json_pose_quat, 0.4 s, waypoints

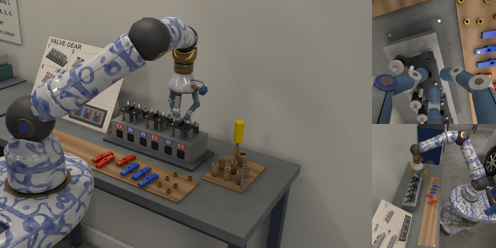R 535 -124 155, -2 1 -100, -71 71 2, 20, tips 0 -18 147, 16 9 147, -15 9 147. Base. Camera -567 -798 737, 78 46 -43, 52 -85 4
{"arm": {"position": [0.535, -0.124, 0.155], "rotation": [0.007, 0.382, -0.924, -0.009], "gripper": 0.020, "thumb": [0.000, -0.018, 0.147], "index": [0.016, 0.009, 0.147], "middle": [-0.015, 0.009, 0.147]}, "base": [0.000, 0.000, 0.000]}

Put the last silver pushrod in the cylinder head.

{"arm": {"position": [0.509, -0.264, 0.158], "rotation": [0.005, 0.219, -0.976, -0.001], "gripper": 0.021, "thumb": [0.000, -0.019, 0.147], "middle": [-0.016, 0.010, 0.147]}}
